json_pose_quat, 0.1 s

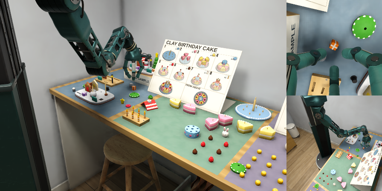R 403 400 81, -1 0 -100, -96 -28 1, 32, tips 0 -25 152, 21 12 152, -21 12 152. Base. Camera 100 -760 498, 27 87 -41, 96 -29 0
{"arm": {"position": [0.403, 0.400, 0.081], "rotation": [0.004, 0.799, -0.601, -0.002], "gripper": 0.032, "thumb": [0.000, -0.025, 0.152], "index": [0.021, 0.012, 0.152], "middle": [-0.021, 0.012, 0.152]}, "base": [0.000, 0.000, 0.000]}

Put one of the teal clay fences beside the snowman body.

{"arm": {"position": [0.403, 0.400, 0.079], "rotation": [0.000, 0.799, -0.601, -0.001]}}
